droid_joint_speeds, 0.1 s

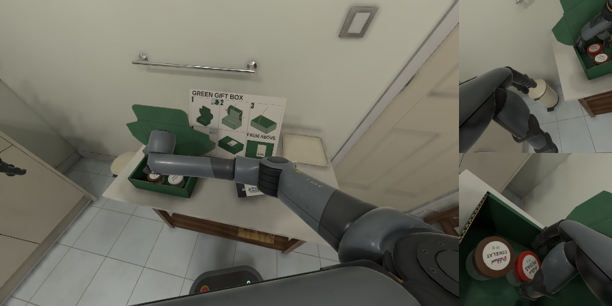R joints 62 3 -68 72 29 -57 31, 587 226 62, 19 -7 -98, 63 77 7, 66, tips 16 5 124, 27 87 125, 6 87 125, -13 40 66. L joints -21 53 55 135 76 -97 9, 362 487 267, 0 0 -100, -100 0 0, 96, tips 17 13 122, 29 -106 123, 6 -107 125, -13 -40 67. Torso joints 585. Base. Head -8 48. Camera 129 -11 579, 66 -9 -74, -14 -99 0

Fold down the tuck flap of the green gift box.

[-0.17, 0.39, 0.28, 0.88, -0.11, -0.24, 0.15, 0.53, 0.000, 0.034, 0.000, 0.000, -0.033, 0.000, 0.000, -0.046, 0.000, 0.000, 0.000, 0.000, 0.00, 0.01, -0.01, 0.00, 0.00, 0.00, 0.01, 0.00, 0.000, 0.000, 0.000, 0.000, 0.000, 0.000, 0.000, 0.000, 0.000, 0.000, 0.000, 0.000, -0.001, 0.000, 0.000, 0.00, 0.00, 0.00]
